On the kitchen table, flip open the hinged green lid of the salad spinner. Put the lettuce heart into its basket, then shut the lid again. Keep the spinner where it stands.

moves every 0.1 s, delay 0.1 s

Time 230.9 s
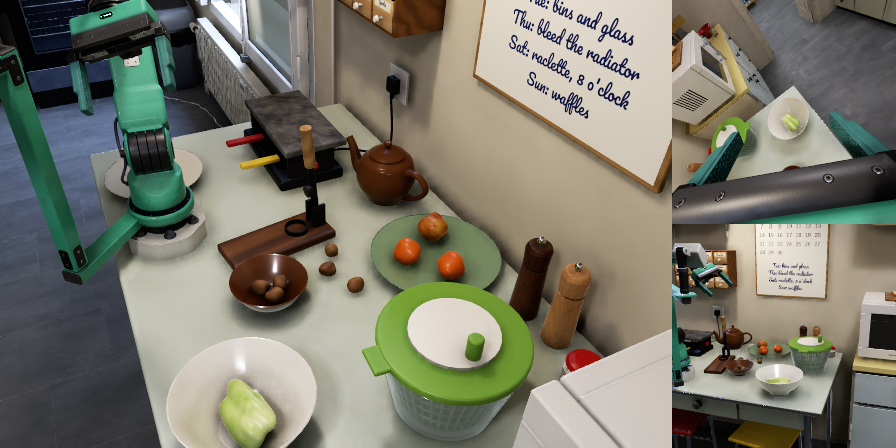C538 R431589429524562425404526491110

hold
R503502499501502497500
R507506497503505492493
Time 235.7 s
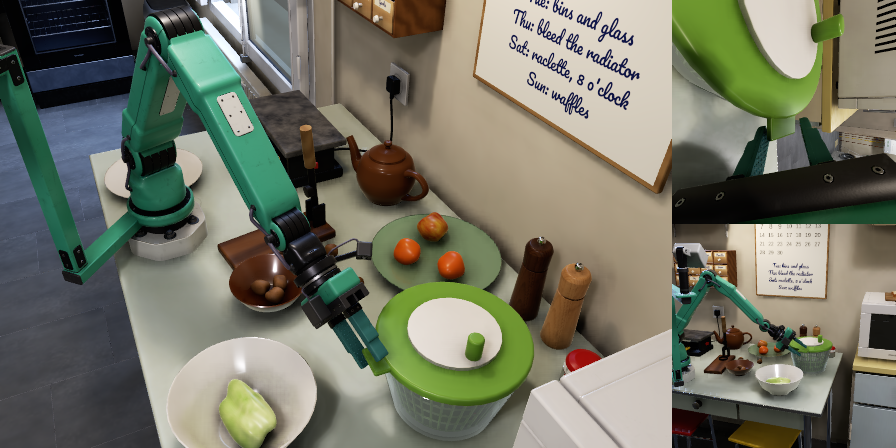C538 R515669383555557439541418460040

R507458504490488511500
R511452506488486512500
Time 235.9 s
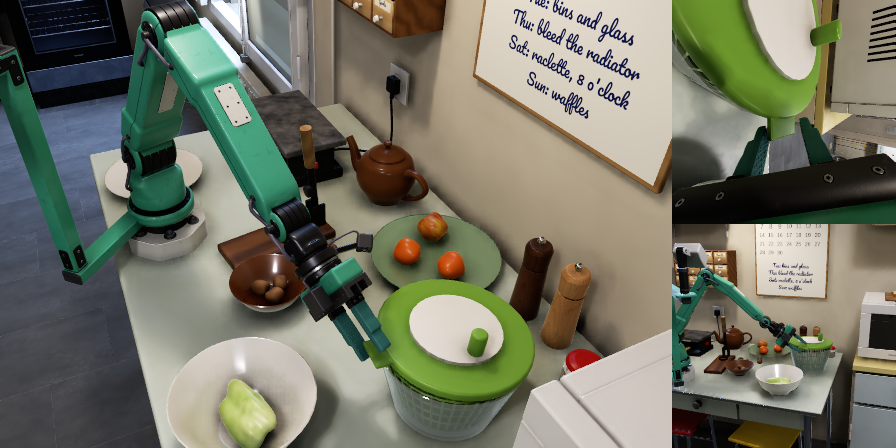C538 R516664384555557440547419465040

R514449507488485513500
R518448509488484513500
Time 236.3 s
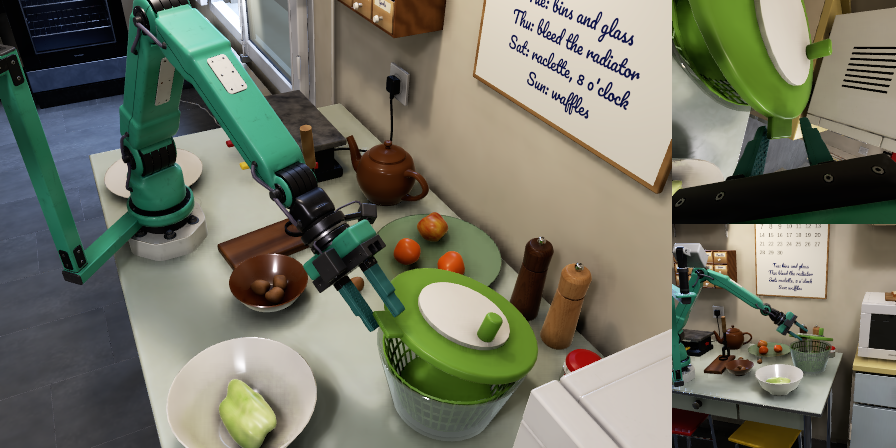C538 R520648386557557441562423485040

R528450513488484511500
R532452514489484510500
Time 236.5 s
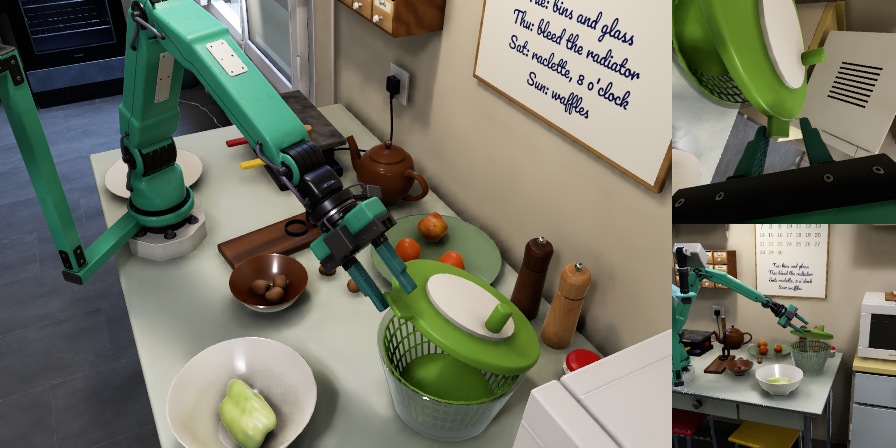C538 R524640387558557443568427495040

R535454516489484509500
R538457517490484508500
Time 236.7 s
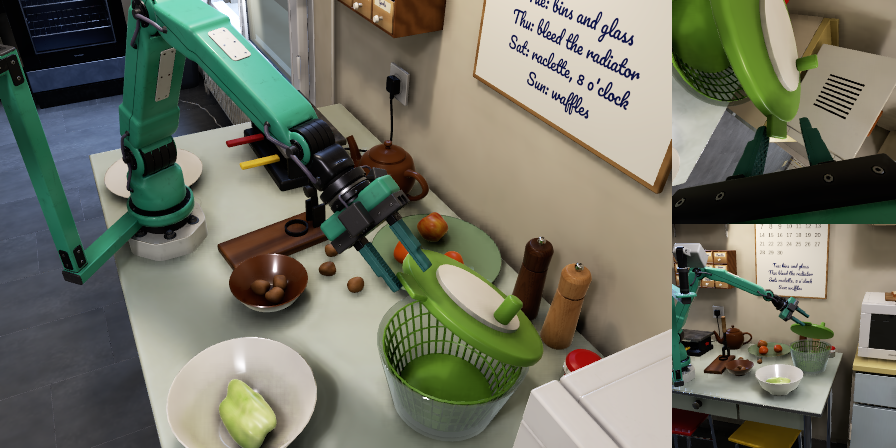C538 R527634389560557444571430504040

R541461519491484508500
R544465519491485507500
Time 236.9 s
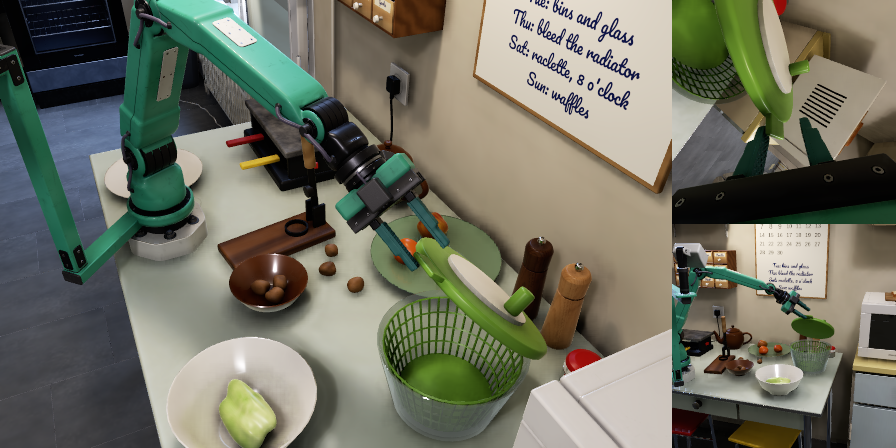C538 R534625392562557446574435517040

R546468520491484507500
R548472521491484507500
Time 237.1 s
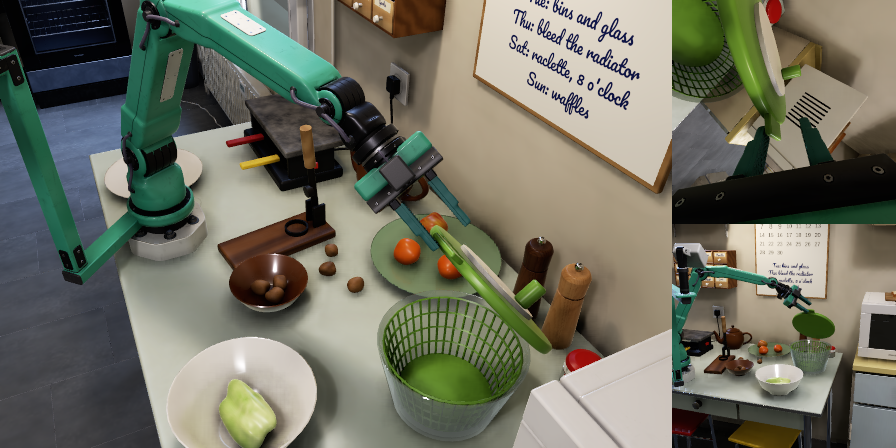C538 R539621394563557448575438524040

R550475522491484506500
R551479524490484506500
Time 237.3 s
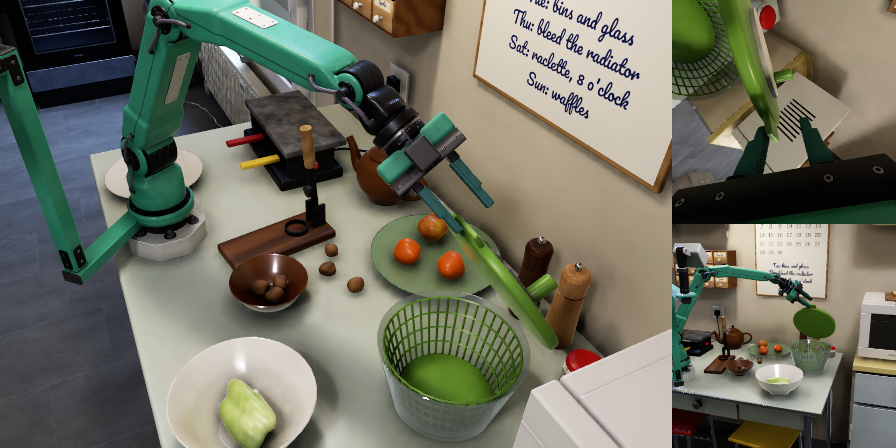C538 R548614398566558452575444536040

R552483524490485505500
R549487523491485505500
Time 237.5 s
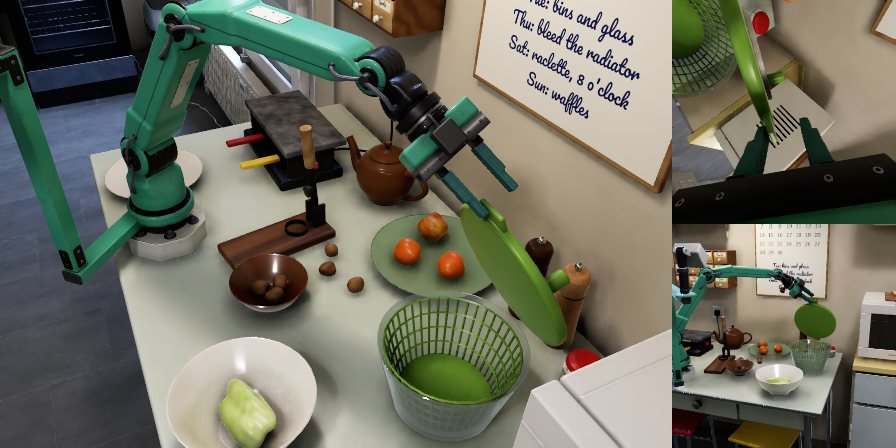C538 R556611401568558455573449545040

R546491522491486505500
R541495519492488505500
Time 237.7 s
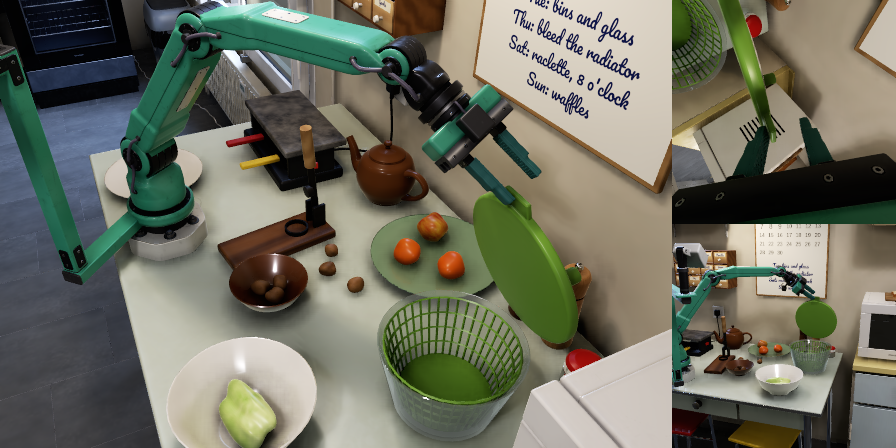C538 R562609404569557457571453552040

R536498517492489504500
R531500515493491503500
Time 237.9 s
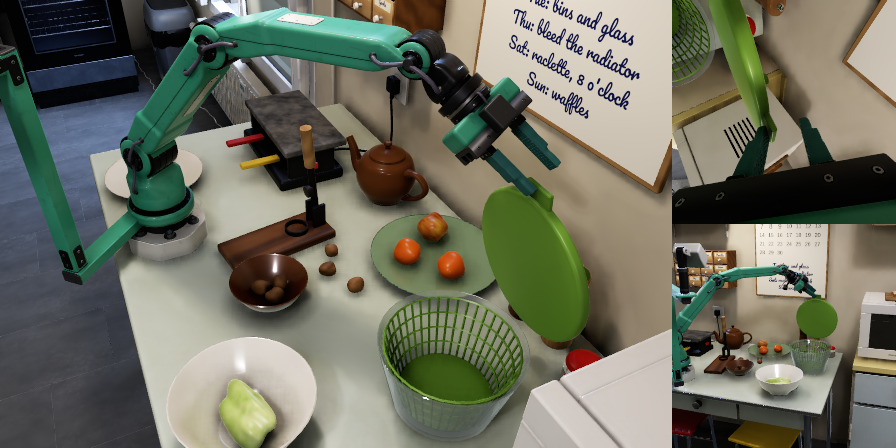C538 R571607408571558460568459561040

R527501513494492503500
R523501511495493503500
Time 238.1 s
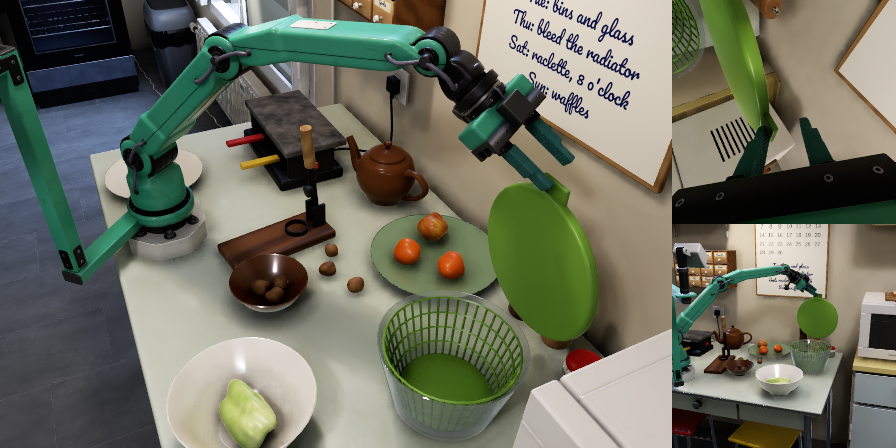C538 R577607411572558461565463566040

R519502509495494502500
R512501506
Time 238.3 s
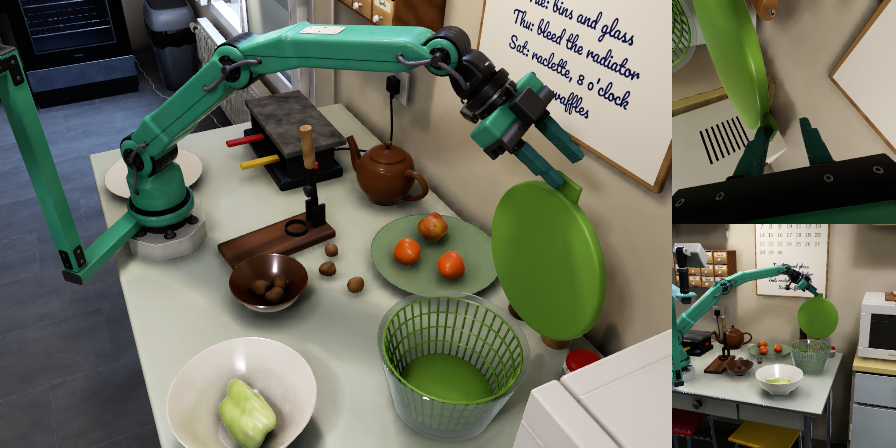C538 R580607413573558463563466570040

hold
R503500502499499500500
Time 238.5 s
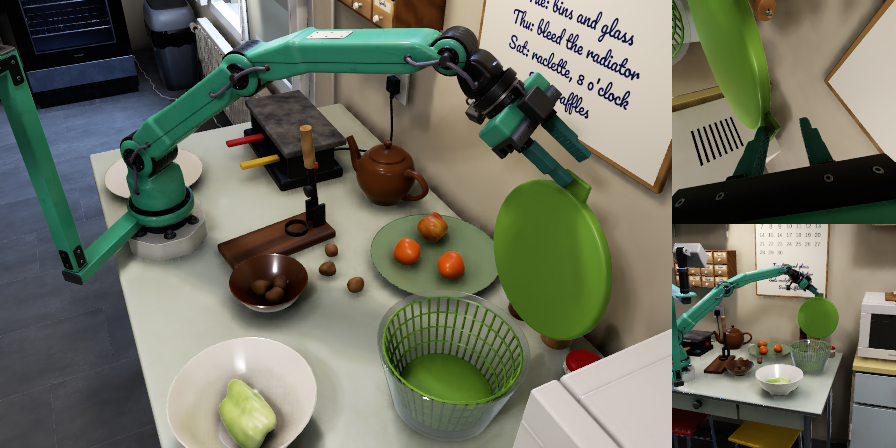C538 R583608414573558464561468572040

R501501501
hold
